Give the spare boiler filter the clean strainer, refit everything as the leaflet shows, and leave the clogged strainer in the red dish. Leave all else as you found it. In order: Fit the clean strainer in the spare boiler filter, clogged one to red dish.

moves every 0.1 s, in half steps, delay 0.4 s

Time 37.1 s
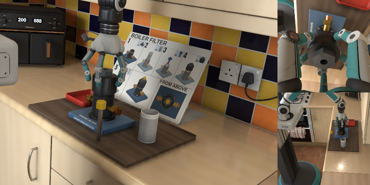C518 R484581521499600500599501486088t500448647i549484646m530542646r470542646l450484647e450447457

R501498497499606498500
R501498497499606498500
R498498497500604500500
R500498496500576500500
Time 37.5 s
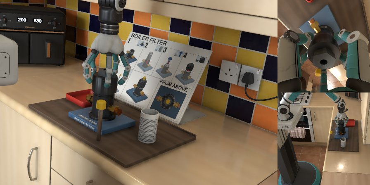C518 R484581521499600500560501420088t500448647i549484646m530542646r470542646l450484647e450447457

R500498496500534500500
hold
Rt500501500i499500500m500499500r500499500l501500500
Rt500505500i496501500m498497500r502497500l504501500
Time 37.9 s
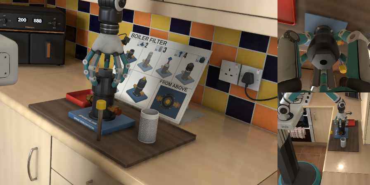C518 R484581521499600500489500401088t500448647i549484646m530542646r470542646l450484647e450447457

Rt500506500i495501500m497496500r503496500l505502500
Rt500506500i495501500m497496500r503496500l505502500
Rt500501500i496502500m497496500r503496500l505502500
Ri496502500m497496500r503496500l505502500
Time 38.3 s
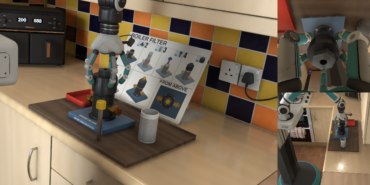C518 R484581521499600500481500402086t500449647i549484646m530541646r470541647l451484647e450447457

Rt500503499i498501500m499498500r501498500l503501499
Rt500513497i486504497m492489497r508489497l514505496
Rt500521494i475508492m485480492r515479492l525508491
Rt500525492i469510488m481474488r519474488l531510488
hold
R501496497500470500500
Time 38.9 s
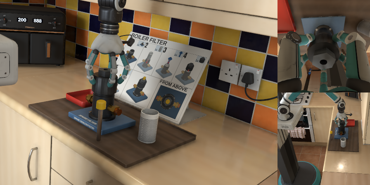C518 R484581521500600500482500402075t500454647i543486647m526537646r473537647l456486646e450447457

R501496497500426500500m483475489
R501496497502400499500i470509488
R500494496503394501500
R500494496500394500500
R501494497500394500500
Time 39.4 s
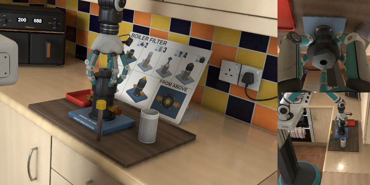C518 R484581521500600499507500400074t500454647i543486646m526536646r473536646l456486646e450447457

R500494496500394500500
R500494496501394502500
R500494496501394502500
R500494496500394500500
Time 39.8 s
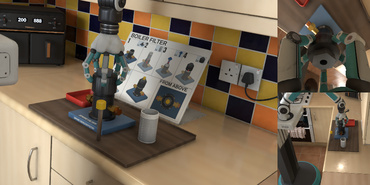C518 R484581521500600500575500434074t500454647i543486646m526536646r474536646l457486646e450447457

R500492496502394499500
R500492496501394502500
R500492496501394502500
R500492496500392500500i470508488m482475488l530508488
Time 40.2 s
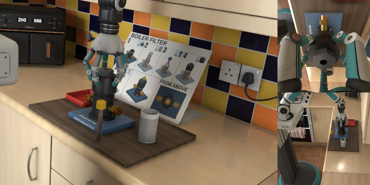C518 R484581521500600500600500505074t500454647i543486646m526536646r474536646l457486646e450447457

R500492496500392500500
R500492496500394500500
R500492496500394500500
R500490496500394500500
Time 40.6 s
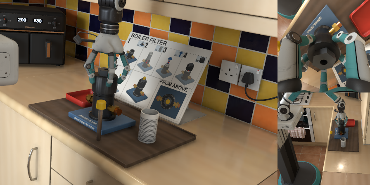C518 R484581521500600500567500574074t500454647i543486646m526536646r474537646l457486646e450446456

R500490496501394502500
R500490496500394500500
R500490496500394500500
R501490497500394500500
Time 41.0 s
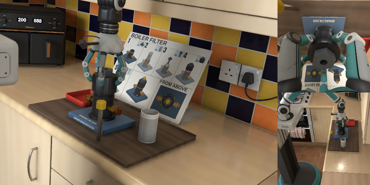C518 R484581521500600500495500600074t500454647i543486646m526536646r474536646l457486646e449446456

R501490497500394500500
R501490497500392500500
R501488497500392500500
R501488497500394500500i469507488l530508489
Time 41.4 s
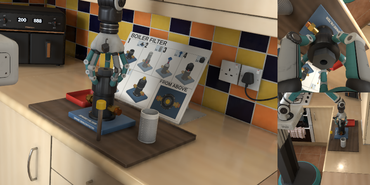C518 R484581521500600500426500567074t500454647i543486646m526537646r474536646l457486646e450446456

R501488497500394500500
R501488497500394500500
R501488497502394499500
R501488497502410499500
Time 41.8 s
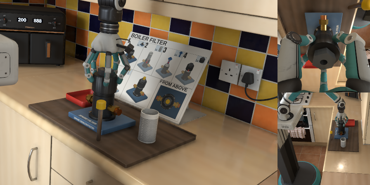C518 R484580521500600500400500495074t500454647i543486646m526536646r474536646l457486646e449446456

R501488497500450500500
hold
hold
hold
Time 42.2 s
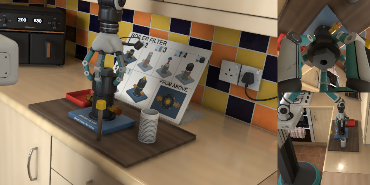C518 R484579521500600501430501429074t500454647i543486646m526536646r474536646l457486646e449445456

hold
R499482494500514500500
R500464496500528500500
R500446496500534500500r517475489l531507489
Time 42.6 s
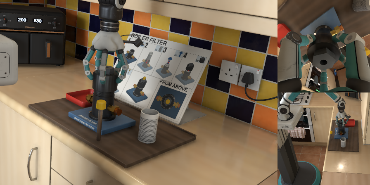C518 R484579521500600500435500424074t500454647i543486646m526536646r474536646l457486646e449446456

R496438498500534500500
R485438502500534500500
R469448507500534500500
R443470514500534500500
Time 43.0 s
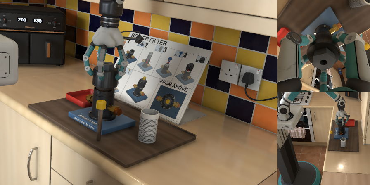C518 R484573521500600500423500436074t500454647i543486646m526536646r474536646l457486646e448443453

R419490522500534500500
R407504525501534502500
R404506527501534502500
R404508527498534501500
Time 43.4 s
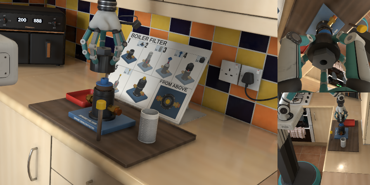C518 R478563523500600500409500457074t500454647i543486646m526536646r474536646l457486646e443438450

R404510527500534500500
R407522525501534502500
R417538521501534502500
R441564516501534502500
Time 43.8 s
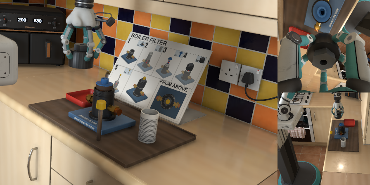C518 R457564530500600500402500482074t500454647i543486646m526536646r474536646l457486646e435438453

R468584509501534502500
R488596500500534500500
R496598498500534500500
R498590497501534502500
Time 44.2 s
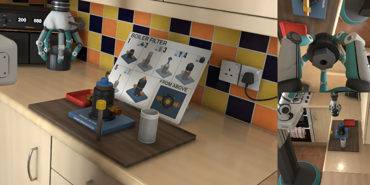C518 R440573535500600500400500507074t500454647i543486646m526536646r474536646l457486646e428442460

R500576496503534501500
R501556494502534499500
R500536496502532499500
R499516498502520499500
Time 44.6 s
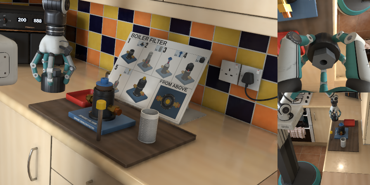C518 R438594536499600499405500532074t500454647i543486646m526536646r474536646l457486646e429454470

R500504496500506500500
R501496497
R501496497
hold
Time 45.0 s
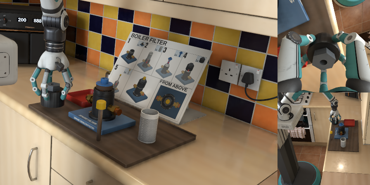C518 R439604535500600500414500551074t500454647i543486646m526536646r474536646l457486646e430460473

hold
R499504498
R499512498
R499516498t500523493i469507488l531506489
R501516497
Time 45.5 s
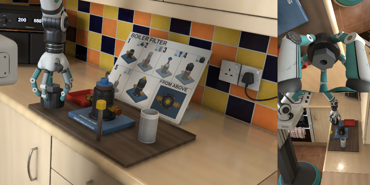C518 R439604535500600500414500551074t500454647i543486646m526536646r474536646l457486646e430460473

R501514497
R499512498
R499506498
hold
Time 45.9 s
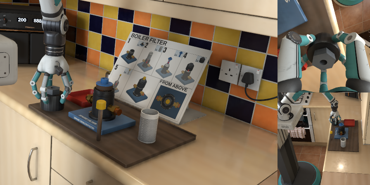C518 R439607536500600500414500551074t500454647i543486646m526536646r473536646l457486646e430462475

hold
Rt500518495i476505492m487481493r513481493l524505493
Rt500506498i491502498m495493498r505493498l508502498
Rt500499500i500500501m500500501r500500501l500500501
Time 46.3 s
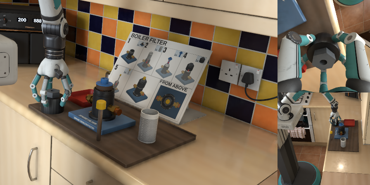C518 R438609536500600500414500551075t500453647i543485646m526536646r473536646l456485646e430464476

Ri501500500m500501500r500501500l499500500
Rm500501500r500501500
Rt500499500r500500499
Rt500498500i502499500m501502500r498502500l498499500
Rt500493500i506498500m504506500r495506500l494498500
Rt500494500i507498500m505506500r495506500l493497500
Rt500497500i505499500r497504500l495499500
Ri502500500m502502500l498500500
R501480497
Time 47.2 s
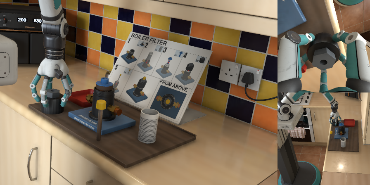C518 R438609536500600500414500551081t500450647i546485647m528539646r471539646l454485647e430464476

R501460497
R501436497
R501418497500502500500t500502500i498500500m499499500r501499500l502500500
R501404497500510500500t500505500i495501500m497496500r503496500l505501500
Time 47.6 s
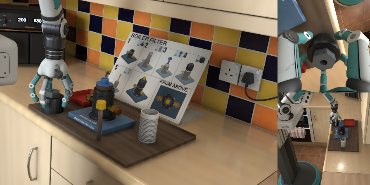C518 R439609536500600500414500551092t500446647i551484647m532544646r468543646l448483647e430463475

R501400497500520500500t500505500
R504396495500528500500t500505500i495502500m497496500r503496500l505502500
R515396493500534500500t500504500i496502500m497496500r503496500l505502500
R542416483500536500500t500506499i492503499m495494499r505494499l508503499
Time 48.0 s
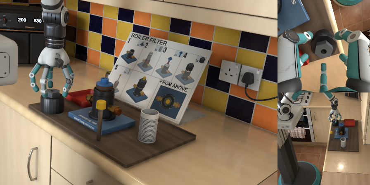C518 R439595536500600500415500552091t500447647i551484647m532544647r468543646l449483647e429452468

R573442473498536501500t500502500i499500500m499499500r501500500l501500500
R595472467498538501500i499500500m500499500r501500500l501500500
R602494467500538500500i501499500l498499500
R603504464499536498500
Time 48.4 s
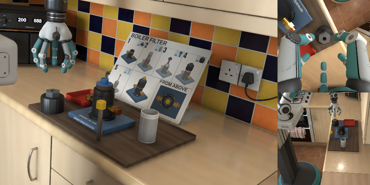C518 R441573535500600501428499570079t500453647i545486647m528539647r472538646l455485647e429441458

R603504464499536498500
R595504467500536500500
R584502469500536500500
R563500477499536498500
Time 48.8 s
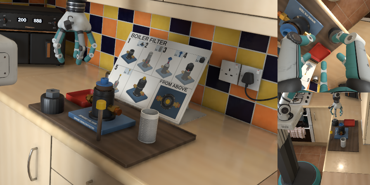C518 R461569529499600500450499587076t500454647i543486646m527537646r473537646l457486646e438440454

R542500483499534498500
R518500491500522500500
R506498494502508499500
hold
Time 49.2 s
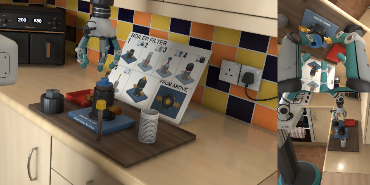C518 R480570522499600500475500597076t500454647i543486646m527537646r473537646l456485646e446441452

hold
R498510497t500502499i499501500m499499500r500499500l501501500
R498524497t500503500i498501500m498498500r501498500l502501500
R498540497t500507498i492503498m494493498r505493498l509503498
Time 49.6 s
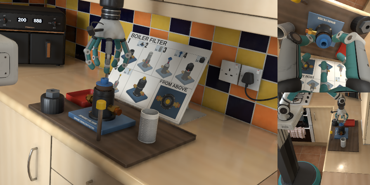C518 R484570521500600500488500599076t500454647i543486646m527537646r473537646l456485646e447441452

R498546497t500501500i499500500m499500500r501499500l502500500
R498546497
R498538497500500500500t500497501m502503501l497499501
R500532496
